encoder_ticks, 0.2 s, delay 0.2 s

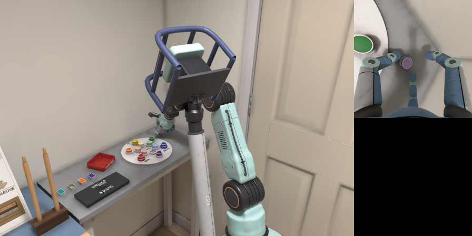R joints -1 9 97 -1 21 61, 641 9 43, 61 1 -79, 40 -86 31, 60, tips 0 -38 147, 33 19 147, -33 19 147. Torso joints 16. Base. Camera -656 670 787, 78 -46 -42, -51 -86 0
2036,2156,3156,2032,2289,2747,60,0,-38,147,33,19,147,-33,19,147,16,0,0,2048

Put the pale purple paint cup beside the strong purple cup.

2035,2171,3159,2028,2271,2751,37,0,-26,146,22,12,145,-21,13,146,16,0,0,2048
